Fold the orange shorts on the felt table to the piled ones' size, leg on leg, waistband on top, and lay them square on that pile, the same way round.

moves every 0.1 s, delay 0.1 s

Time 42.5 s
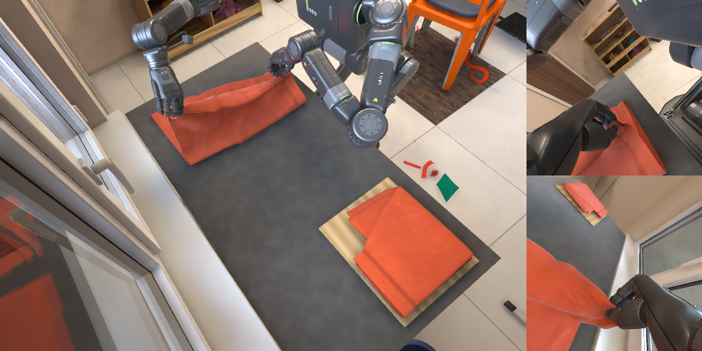C559 R416704425482598489550500413000t517540625i522555627m505549626r488547622l472549609e435674520 L502726480500600500560500420000t515442619i522431625m503429624r487432622l472430610e555701398

R492513512 L496505507
R491513512498498499500 L496506506
R492512511 L497506506
R492511511499499499500 L497505505
R495507508 L498503505500501500500
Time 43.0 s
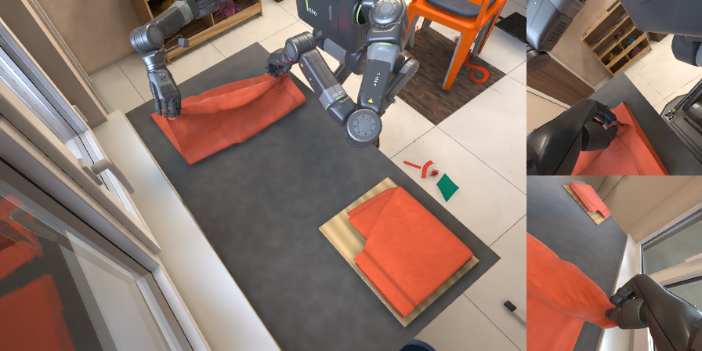C559 R412711430484598487552497414000t517540625i522555627m505549626r488547622l472549609e433679525 L500729483499600500559500419000t515442619i522431625m503429624r487432622l472430610e553704400

R497505506499499500500 L499502503
R499502504
hold
hold
L501499501
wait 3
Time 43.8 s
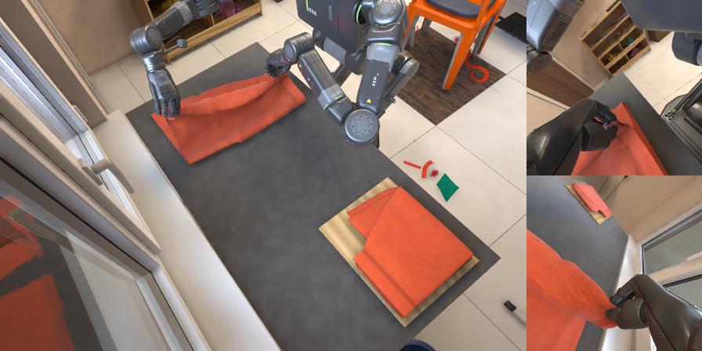C559 R411712431484598486552496415000t517540625i522555627m505549626r488547622l472549609e433681527 L500730483500600500558500419000t515442619i522431625m503429624r487432622l472430610e552704400

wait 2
R499500503e499497500 L500499502
R496502506500499499500e499498503 L499500503
R493505510499498499500 L497501505
R491508513499498499500 L496501507
R489510515499498499500 L494501508
R488510516499498499500 L494502508
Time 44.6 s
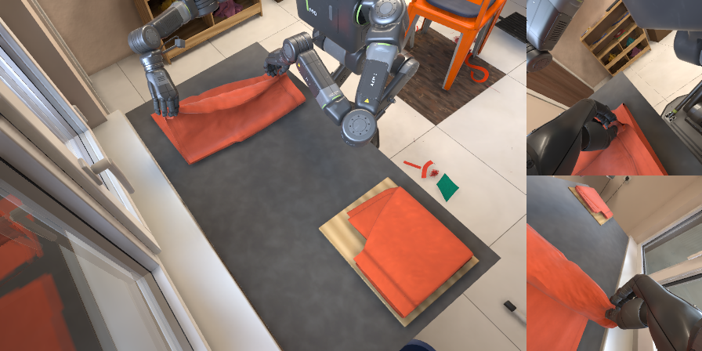C559 R408715435485598485554495416000t517540625i522555627m505549626r488547622l472549609e432682530 L498730485500600500558500419000t515442619i522431625m503430624r487432622l472430610e549705402

R488511516499498499500 L494503508
R488512517499497499500 L495504508500499499500
R488513516 L495504509
R488513516499498499500 L495504508
R489513515498498499500 L495505508499500500500
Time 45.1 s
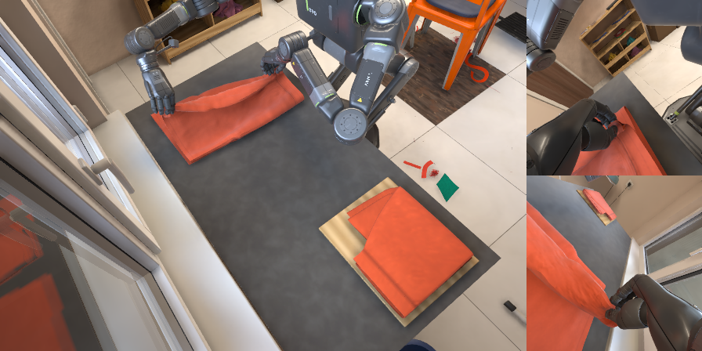C559 R402721443488598482557493418000t517540625i522555627m505549626r488547622l472549609e431686535 L495732489501600500559500419000t515442619i522431625m503430624r487432622l472430610e545707405

R490515515 L495506507499500499500
R490514514499498499500 L496507507498500499500
R490515514499498499500 L496507506498500499500
R490516513498498499500 L497508506
R491516513 L497508505499500499500
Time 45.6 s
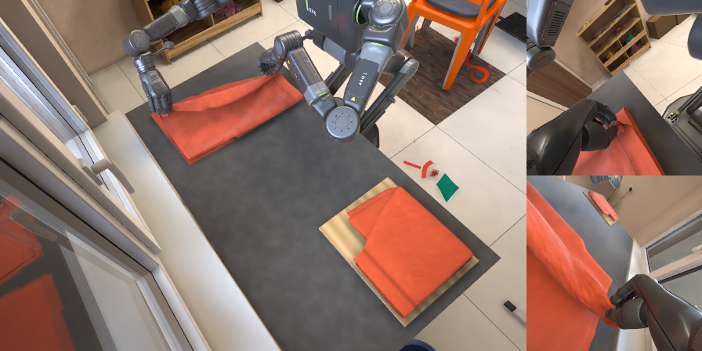C559 R397729450490597480560489421000t517540625i522555627m505549626r488547622l472549609e431690538 L492736492502600497559496419000t515442619i522431625m503430624r487432622l472430610e541709408

R491517513498498499500 L497508505498500499500
R492517512498498499500 L498508504498500498500
R492518512498498499500 L498509504498500498500
R493518511498499499500 L498510503498500499500
R493516510498499499500 L499509503498500499500
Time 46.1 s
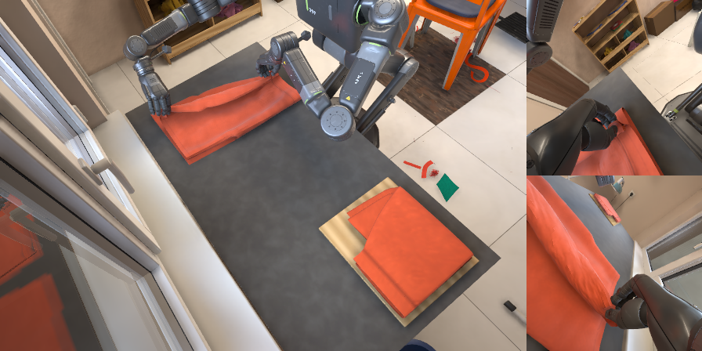C559 R393738456493597476562486423000t517540625i522555627m505549626r488547622l472549609e432694538 L491741494505600494559492419000t515442619i522431625m503429624r487432622l472430610e538711411

R494515509498499499500 L500508503
R495511508 L499506502499500499500
R497508506499499500500 L499504501
R499503503 L500501500499500500500
hold
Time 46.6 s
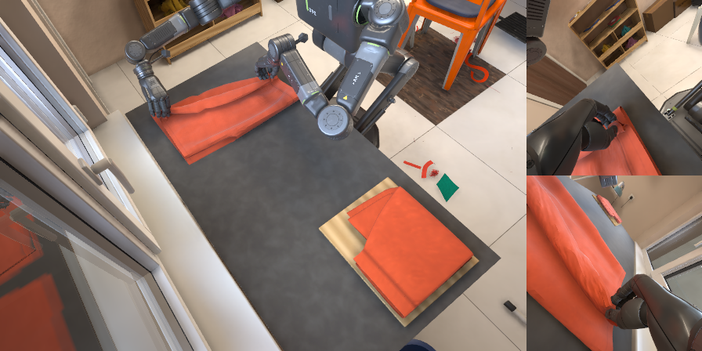C559 R390745459495596473563482424000t517540625i522555627m505549626r488547622l472549609e433695537 L490744495506599492558490419000t515442619i522431625m503429624r487432622l472430610e537712413

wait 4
L502499500
hold
Rt501529487i498481492m499490495
Rt502533484i498479491m500489494
Rt503537480i497476489m501488493
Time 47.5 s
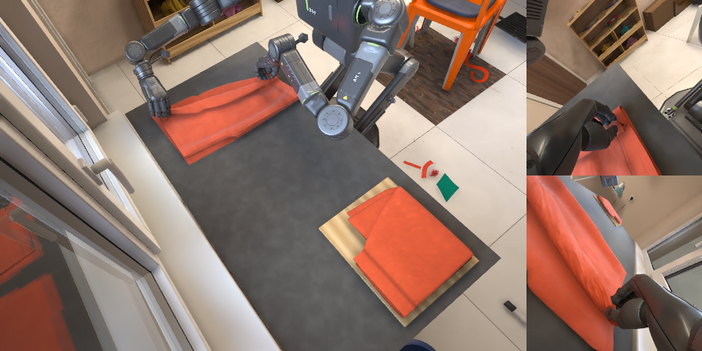C559 R390745460495596473563482424000t517541625i522555627m504547626r488547622l472549609e433695537 L490744495506599492559490420000t515442619i522431625m503429624r487432622l472430610e537712412

Rt501530486i497480492m501491495
Rt500524490i499483494m499493496
hold
hold
Ri500483493
hold
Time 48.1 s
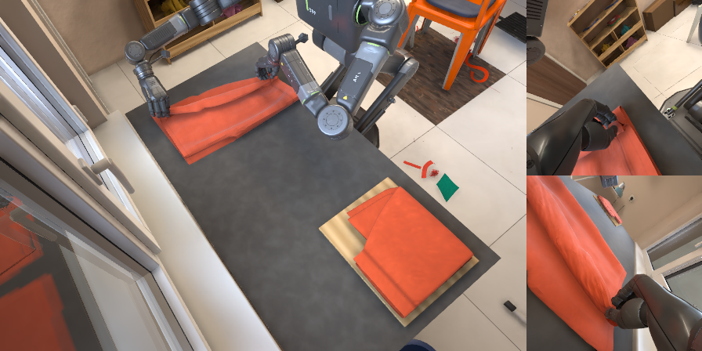C559 R390745459495596473563482424000t517541625i519555627m505547626r488547622l472549609e433695537 L490744495506599492559490420000t515442619i522431625m503429624r487432622l472430610e537712412

hold
hold
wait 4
Rt500520492i501485495m500496498r499503501l499503501 Lt505479485i499518494m501508497r500499500l500499500
Rt498499499i502503500m499514502r499513502l496515503 Lt501505500i499504499m501497500r500490501l500492501
R501498500t498472501i502522501m499535502r499537502l497534502 L501498500t500540507i499485501m500484501r501485501l500484500
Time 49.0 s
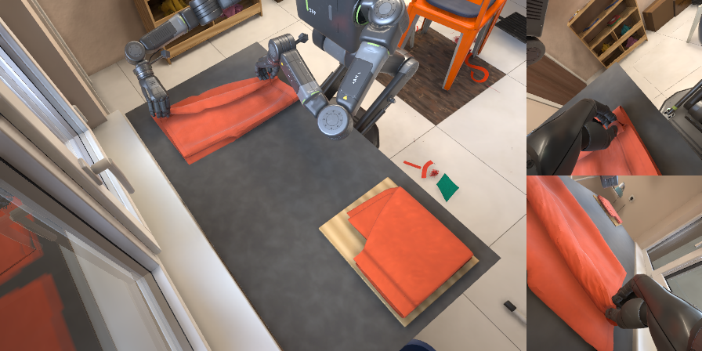C559 R390745460495596473563482424000t518541625i520557627m504550626r487551623l471553610e433695537 L490744495506599492559490420000t515443619i522432625m504429624r487430622l472428610e537712412

Rt497461500i501533499m500539501r500537500l501538498 Lt500553506i499477501m500479501r500480500l500482499
Rt499462499i500530498m501527498r501530498l502526497 Lt500554503i500476501m500482501l501484497
Rt500480498i500518497m501515497l502511497 Lt500528499i500488500m500492500r500490499
Rm500507498r501507498l502507497 Lt500510499
Rt500499499
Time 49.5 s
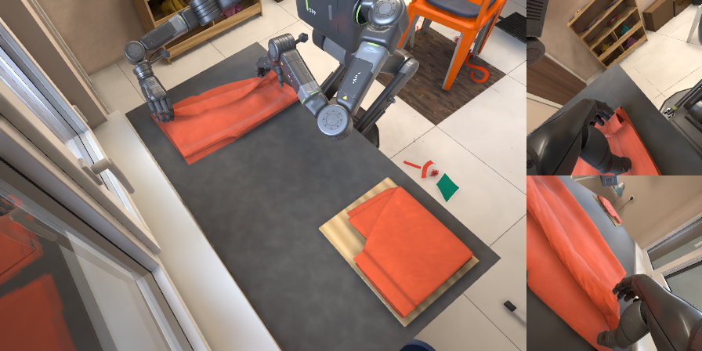C559 R390745460495596473563482424074t515501624i521592625m504590625r487591622l471591609e433695537 L490744495506599492558490420077t515500624i521408626m504408626r488409622l473406608e537712412

Lt500499500i500501500
R502498501
Ri500499500 L501498499t500499500
R501497501
R501497500 L501498500
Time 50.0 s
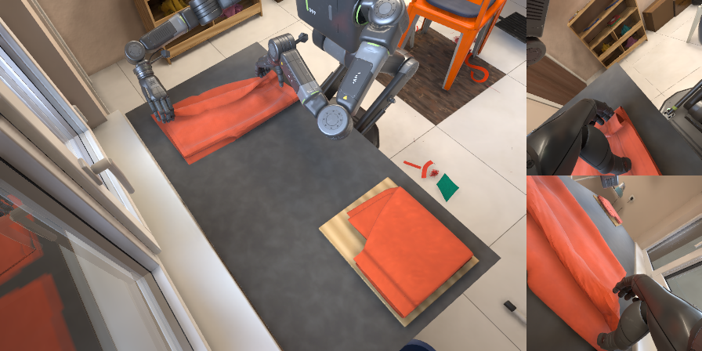C559 R390745460495596473563482424075t515502624i521592625m504592625r488593621l473590609e433695537 L490744495506599492558490420075t515498624i521408626m504408626r488408622l473406608e537711412

R501497500 L501498500
hold
R501497500 L501498500
L501498500
hold
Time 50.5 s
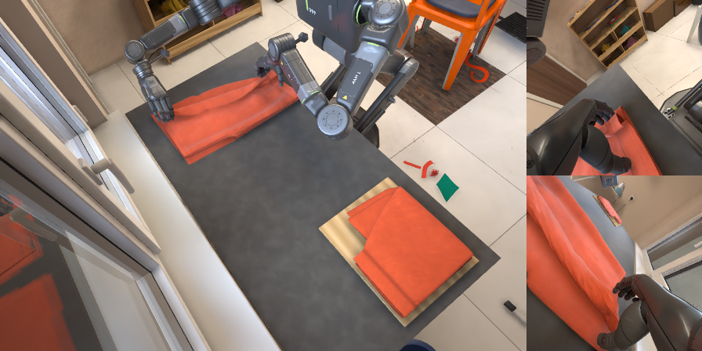C559 R390744460495596473563482424075t515502624i521592625m504592625r488593621l473590609e433695537 L490743495506599492559490420075t515498624i521408626m504408626r488408622l473406608e537711412

R502498500 L501498500
R502497500 L501498500
hold
R501497501 L501498500
L501498500
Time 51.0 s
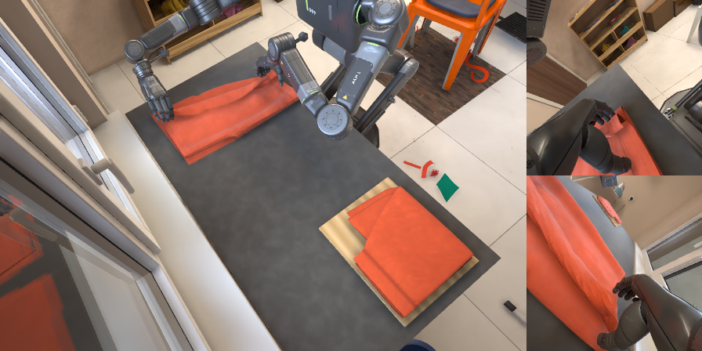C559 R390744460495596473563483424075t515502624i521592625m504592625r488593621l473590609e433695537 L490743495506599492559490420075t515498624i521408626m504408626r488408622l473406608e536711412

L501497500
R502496500 L502497500
R502494500501501500500 L502495500
R502490501501501501500 L502493500501500500500
R503487501502502501500e496495509 L502489499502500501500
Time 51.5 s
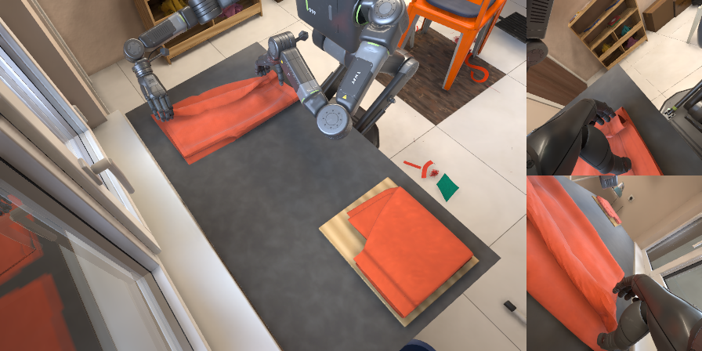C559 R390742460494596474563483424075t515502624i521592625m504592625r488593621l473590609e432694538 L490741495506600492558490419075t515498624i521408626m504408626r488408622l473406608e536710412

R503485501502503502500 L502487499
R504482501503503502500 L502485499502499502500
R504480501503503502500 L502483499502499502500
R504479501503503502500 L502483498502499502500
R504480501502503502500 L502483498502499502500
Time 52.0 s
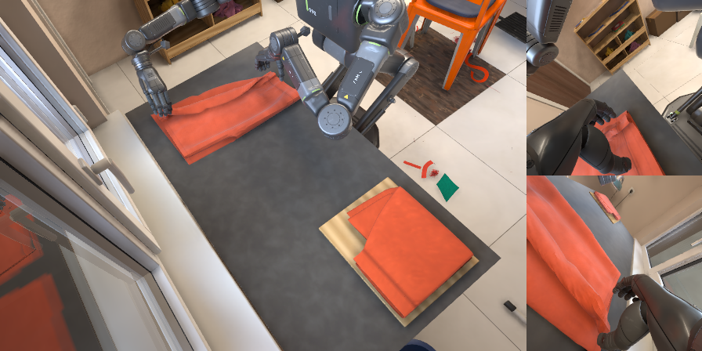C559 R391734460490597479559489420075t515502624i521592625m504592625r488593621l473590609e430692544 L490734494504600496559494420075t515498624i521408626m504408626r488408622l473406608e536708410

R503480501502503502500 L502483498502499502500
R503481502503503502500 L502484499502499502500
R504482501503503501500 L502485499502499502500
R503484501502503501500 L502487499
R502488501502502501500 L502489499501500501500
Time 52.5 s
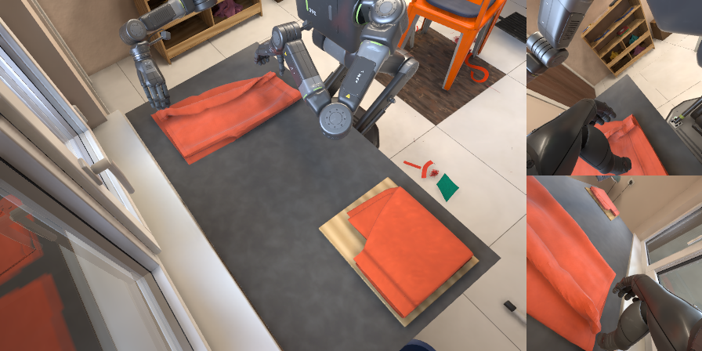C559 R392726461487598484555494417075t515502624i521592625m504592625r488593621l473590609e429688547 L491727494501600499561499421075t515498624i521408626m504408626r488408622l473406608e536706409

R502491500501501501500 L501493500
hold
hold
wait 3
R502499499
hold
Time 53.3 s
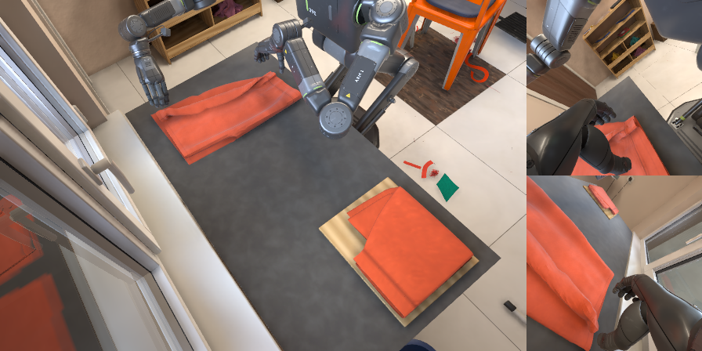C559 R392724461486598485554495416075t515502624i521592625m504592625r488593621l473590609e428687547 L491726494500600499561499421075t515498624i521408626m504408626r488408622l473406608e536705409

hold
hold
R504499499502500501500 L498500498501499501500
R506500498503500501500 L495500495503499502500
R509502496506500502500 L490502492504499503500
R510504495507499502500 L487503490505499504500
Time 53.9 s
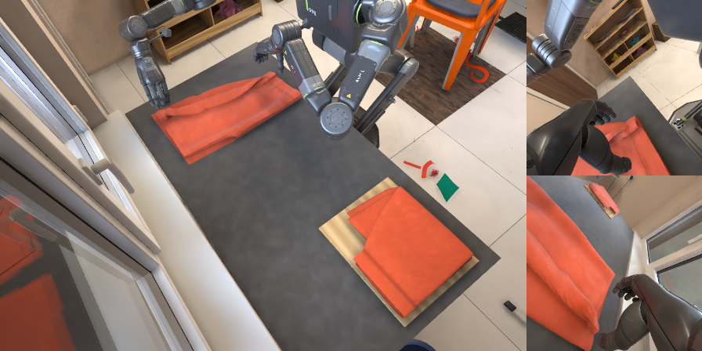C559 R393724460485598487554497416075t515502624i521592625m504592625r488593621l473590609e429687546 L489726493499600502561502421075t515498624i521408626m504408626r488408622l473406608e538706408

R512505493509499503500 L483504489505499505500
R512506494510499503500 L482505488506499505500
R513507493510499504500 L482506488506499505500
R511508494510500504500e502493486 L483507489507499505500
R511510495510499503500 L484508491507498505500
